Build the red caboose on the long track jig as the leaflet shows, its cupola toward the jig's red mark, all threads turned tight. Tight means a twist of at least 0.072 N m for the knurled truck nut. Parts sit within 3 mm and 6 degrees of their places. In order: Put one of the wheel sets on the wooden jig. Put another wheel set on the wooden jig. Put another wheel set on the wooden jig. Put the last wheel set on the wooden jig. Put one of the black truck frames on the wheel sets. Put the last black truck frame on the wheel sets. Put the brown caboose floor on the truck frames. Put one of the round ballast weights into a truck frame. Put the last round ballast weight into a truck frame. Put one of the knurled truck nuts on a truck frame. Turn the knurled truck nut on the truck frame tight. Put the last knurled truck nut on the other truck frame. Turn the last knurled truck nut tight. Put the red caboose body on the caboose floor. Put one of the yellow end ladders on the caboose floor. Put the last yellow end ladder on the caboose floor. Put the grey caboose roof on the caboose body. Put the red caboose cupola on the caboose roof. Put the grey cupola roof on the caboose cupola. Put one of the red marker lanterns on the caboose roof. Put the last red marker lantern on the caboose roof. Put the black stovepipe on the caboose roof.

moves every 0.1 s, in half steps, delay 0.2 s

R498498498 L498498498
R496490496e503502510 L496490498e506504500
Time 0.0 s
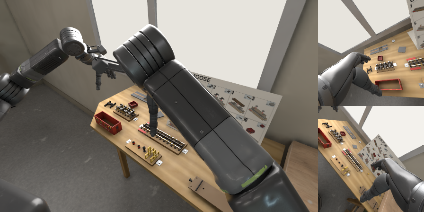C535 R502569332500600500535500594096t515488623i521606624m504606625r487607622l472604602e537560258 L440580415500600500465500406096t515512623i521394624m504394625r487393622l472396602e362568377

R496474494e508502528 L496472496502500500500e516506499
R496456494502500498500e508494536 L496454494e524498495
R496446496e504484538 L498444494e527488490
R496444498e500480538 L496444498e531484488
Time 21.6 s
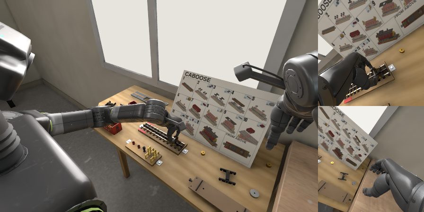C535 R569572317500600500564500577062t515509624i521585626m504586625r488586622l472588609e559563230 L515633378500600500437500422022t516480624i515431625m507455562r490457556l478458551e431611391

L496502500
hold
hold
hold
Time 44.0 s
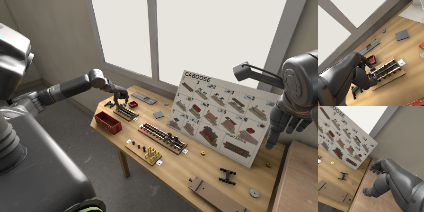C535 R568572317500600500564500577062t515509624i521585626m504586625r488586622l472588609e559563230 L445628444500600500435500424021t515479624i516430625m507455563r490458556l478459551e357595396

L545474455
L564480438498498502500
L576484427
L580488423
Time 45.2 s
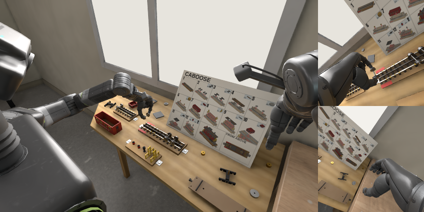C535 R569572317500600500564500577062t515509624i521585626m504586625r488586622l472588609e559563230 L484623406498600498437497422021t515479624i516430625m507455563r490458556l478459551e395604403

L528534470
L509528487
L500520496
L496512500
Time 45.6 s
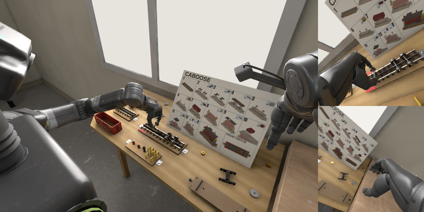C535 R569572317500600500564500577062t515509624i521585626m504586625r488586622l472588609e559563230 L494630397498600497438496422021t515479624i516430625m507455563r490458556l478459551e408609400

hold
hold
hold
Lt500490499i501512498r499499499l500499500
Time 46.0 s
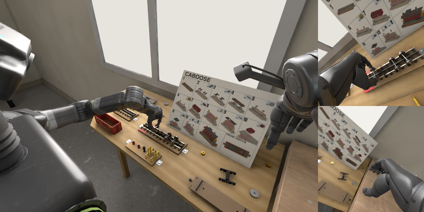C535 R569572317500600500564500577062t515509624i521585626m504586625r488586622l472588609e559563230 L493632397498600497438496422021t515479624i516430625m507455563r490458556l478459551e408610400

L496498500
L494498500
hold
L496498500
hold
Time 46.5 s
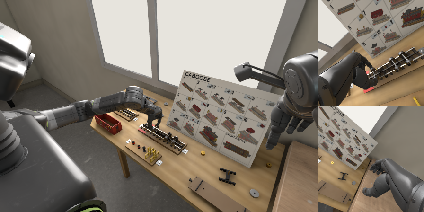C535 R569572317500600500564500577062t515509624i521585626m504586625r488586622l472588609e559563230 L493632397498600497438496422022t515480624i515431625m507455563r490457556l478458551e407610400

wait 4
L498500500
L500504500502502500500
L500508500
L498508500
L496508500
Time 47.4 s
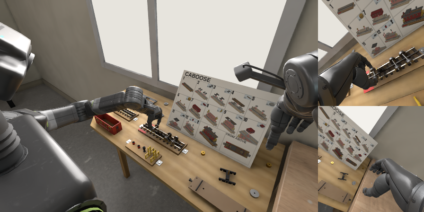C535 R569572317500600500564500577062t515509624i521585626m504586625r488586622l472588609e559563230 L493632397498600498437497422022t515480625i515431625m507455563r490457556l478458551e407610400

L496506500
L498504500
hold
hold
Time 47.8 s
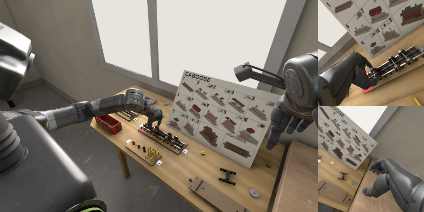C535 R569572317500600500564500577062t515509624i521585626m504586625r488586622l472588609e559563230 L493634397498600498437497422022t515480625i515431625m507455563r490457556l478458551e406611399

hold
hold
hold
L496500500
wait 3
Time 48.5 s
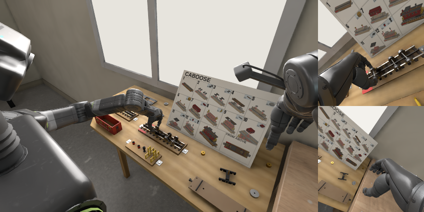C535 R569572317500600500564500577062t515509624i521585626m504586625r488586622l472588609e559563230 L493634397498600498437497422022t515480625i515431625m507455563r490457556l478458551e406611399

Lt500494499i501505499
Lt500499500i500501500
Lt500501500i500499500
Lt500502500i500498500
Lt500502500i500498500
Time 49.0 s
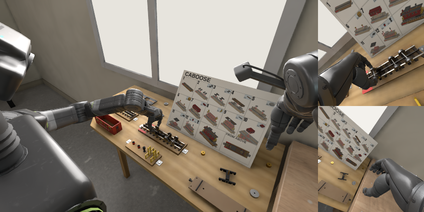C535 R569572317500600500564500577062t515509624i521585626m504586625r488586622l472588609e559563230 L493634397498600498437497422022t514480625i515430625m507455563r490457556l478458551e406611399

Lt500503500i500497500
L498500500t500508500i500489500m500501504r500501504l501502502
Li500486500m500502507l501503503
Lt501504500m500501509r500502507l501502505
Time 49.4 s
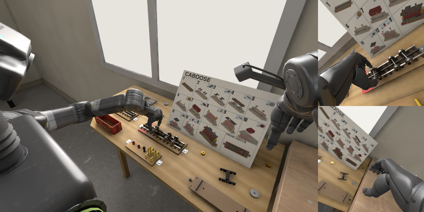C535 R569572317500600500564500577062t515509624i521585626m504586625r488586622l472588609e559563230 L493634397498600498437497422027t514483625i515427625m507455563r490457556l478458551e406611399

Li500497500
Li500502500m500499504r500500503l500500502
Lr500500502l500500502
L496494498m500500502r500500502
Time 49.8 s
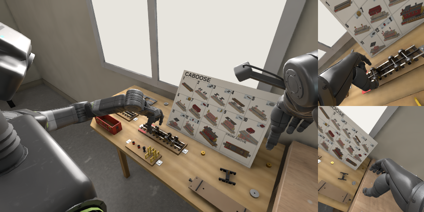C535 R569572317500600500564500577062t515509624i521585626m504586625r488586622l472588609e559563230 L493635397498600498437497422038t515489625i515416625m507457572r490459563l479461556e406611399

L496488496r500501503
L496480496r500500502l501500502
L496472498r500501501
L496472500
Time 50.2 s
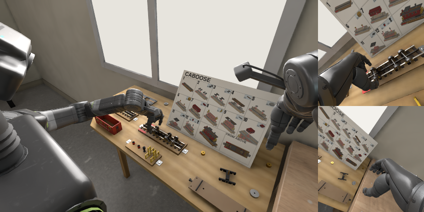C535 R569572317500600500564500577062t515509624i521585626m504586625r488586622l472588609e559563230 L493633397498600498437497422037t515489625i515418625m507457574r490460565l478461558e407611400

L498476500l500500501
L498484500
hold
hold
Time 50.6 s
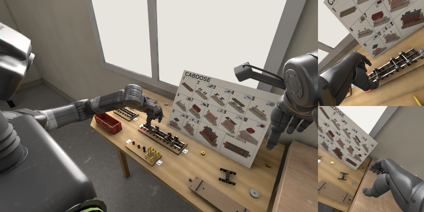C535 R569572317500600500564500577062t515509624i521585626m504586625r488586622l472588609e559563230 L493628396498600498437497422037t515489625i515418625m507457574r490460566l479461559e408609400

hold
L475494520t500501500i500499500
L452488541
L430484564500500498500e415480515
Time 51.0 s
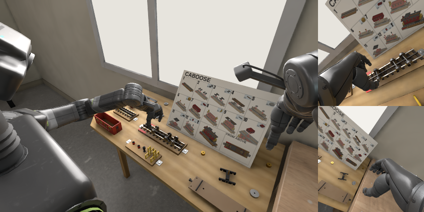C535 R569572317500600500564500577062t515509624i521585626m504586625r488586622l472588609e559563230 L492628398498600498437497422037t515489625i515418625m507457574r490460566l479461560e407608401

L416482577502502498500e399474512
L409482584e394472504
L409484584e398474496
L411486583e401472492
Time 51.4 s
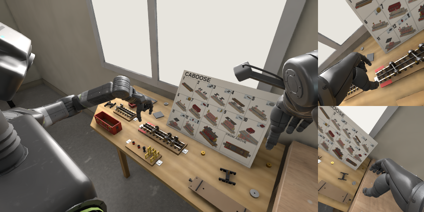C535 R568572317500600500564500577062t515509624i521585626m504586625r488586622l472588609e559563230 L476625413498600499437498423038t515489625i515417625m507457574r490460566l479461560e387604403

L411488583502500498500
L411492583
L409492584
L411498581502502500500
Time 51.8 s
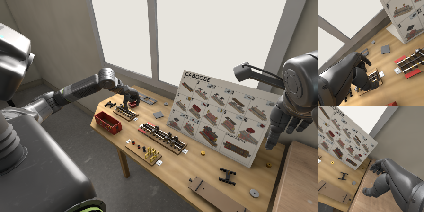C535 R568572317500600500564500577062t515509624i521585626m504586625r488586622l472588609e559563230 L458623430499600499436499423038t515489625i515417625m507457574r490460566l479461560e368598400

L415506579
L430518566
L451528545
L475526522
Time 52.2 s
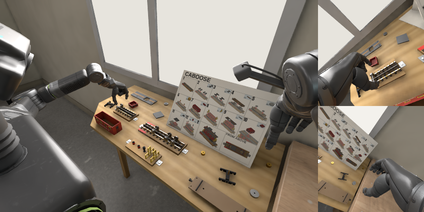C535 R568572317500600500564500577062t515509624i521585626m504586625r488586622l472588609e559563230 L441624446499600500436500423038t515489625i515417625m507457574r490460566l479461560e356593396

L492516506502500498500
hold
hold
hold
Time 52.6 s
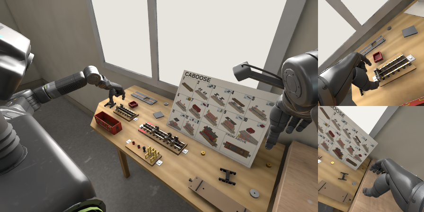C535 R568572317500600500564500577062t515509624i521585626m504586625r488586622l472588609e559563230 L438628449500600500436500424038t515489625i515417625m507457574r490460566l479461560e354593395

hold
hold
hold
L502498498
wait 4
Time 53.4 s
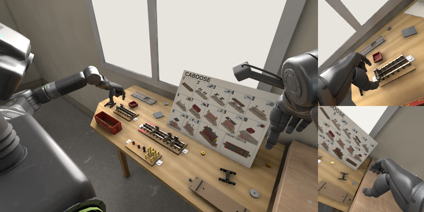C535 R568572317500600500564500577062t515509624i521585626m504586625r488586622l472588609e559563230 L439628449500600501436501423038t515489625i515417625m507457574r490460566l479461560e353593395

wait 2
L500510500
L500520500500502502500
L500528500
L500526500500502500500t500498500i500503500
L500520498t500496500i500505500
L500510498
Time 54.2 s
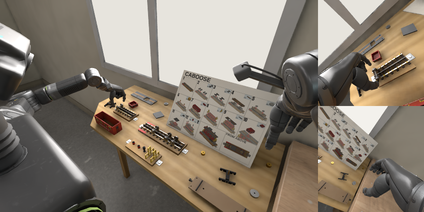C535 R568572317500600500564500577062t515509624i521585626m504586625r488586622l472588609e559563230 L439633449500600501435500424038t515489625i515417625m507457574r490460566l479461560e354594394

Lt500496500i500505500
Lt500496500i500505500
Li500505500
Lt500496500i500505500
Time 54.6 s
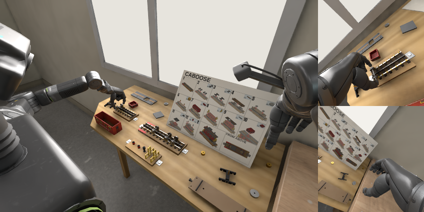C535 R568572317500600500564500577062t515509624i521585626m504586625r488586622l472588609e559563230 L439635449500600501435500424031t515486625i515422626m507457574r490460566l479461560e353595394

Lt500495500i500501500
Lt500496499i500504499
Lt500493499i501507499m500500497r500499498l500499498
Lt500495499r500500497l501500497
Lt501493499i501508499m500500497
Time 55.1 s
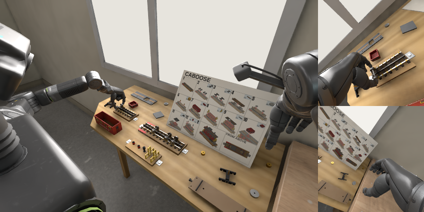C535 R568572317500600500564500577062t515509624i521585626m504586625r488586622l472588609e559563230 L439635449500600501435500424026t515482625i515426626m507457574r490460566l479461560e353595394

Lt501492499i501509499m500500497r500500497l501500498
Lt501490498i501510498m500500497r500500497l500500498
Lt501489498i501511498m500500497l500500498
Lt501488498i501511498m500500497r500500497l500499498
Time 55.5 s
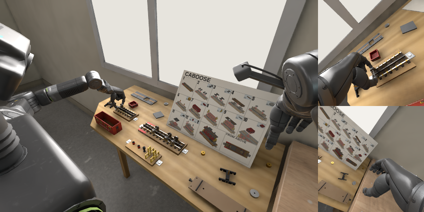C535 R568572317500600500564500577062t515509624i521585626m504586625r488586622l472588609e559563230 L439634449500600501435501424021t515480624i516429625m507457570r490460562l479461556e353594394

Lm500500497l501499498
hold
Lm500500497r500499498l500499498
hold
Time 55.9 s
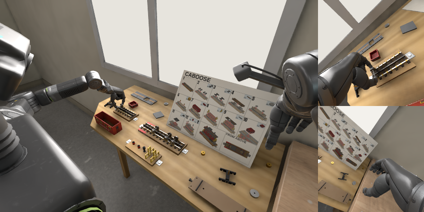C535 R568572317500600500564500577062t515509624i521585626m504586625r488586622l472588609e559563230 L439634449500600501435501424021t515479624i515430625m507457567r490460560l479460554e353594394

hold
L500496500i501512497m500499499r500499498l500499499
L500490500
L500480500
L500472498m500499499r500498499l500500499
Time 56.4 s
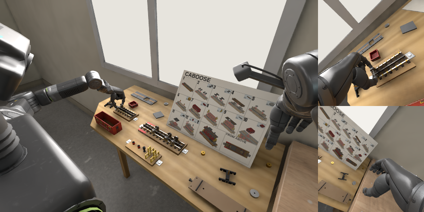C535 R568572317500600500564500577062t515509624i521585626m504586625r488586622l472588609e559563230 L439634449500600501435500424021t515479624i515430625m507456564r490459557l478458552e354594394

L500464498
L502460496
L515464483
L534470466e521498513
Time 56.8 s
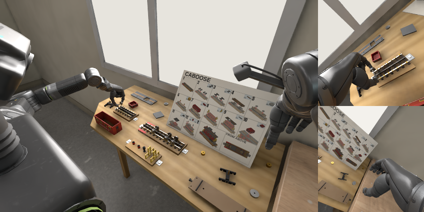C535 R568572317500600500564500577062t515509624i521585626m504586625r488586622l472588609e559563230 L439629449500600501435500424022t515479624i515430625m507455563r490457556l478458551e354593395

L557476447498500500500
L570480434498498500500
L578488425
L578490423500498502500
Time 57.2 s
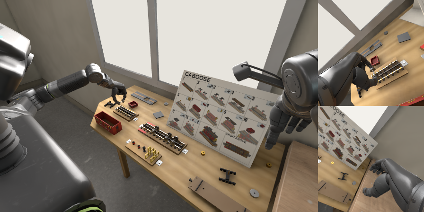C535 R568572317500600500564500577062t515509624i521585626m504586625r488586622l472588609e559563230 L445623443500600500435500424022t515479624i515430625m507455562r490457556l478458551e358593397

L578494423
L578496425
L578500423498500500500
L578502423
